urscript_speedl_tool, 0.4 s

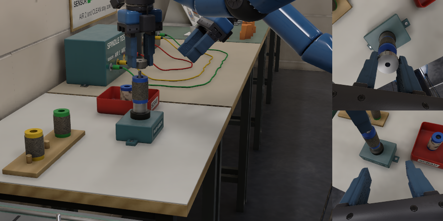R 57 300 1363, -68 71 -19, -26 0 97, 62. L -61 304 1289, 0 100 0, 85 0 52, 34. Camera 490, 0 32 95, 100 0 0

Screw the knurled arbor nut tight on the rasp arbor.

speedl(in_tool([0.001, 0.003, 0.003, 0.00, 0.00, 0.00]), a=5) # right
rq_move(86) # right
speedl(in_tool([0.000, 0.000, 0.000, 0.00, 0.00, 0.00]), a=5) # left
rq_move(191) # left
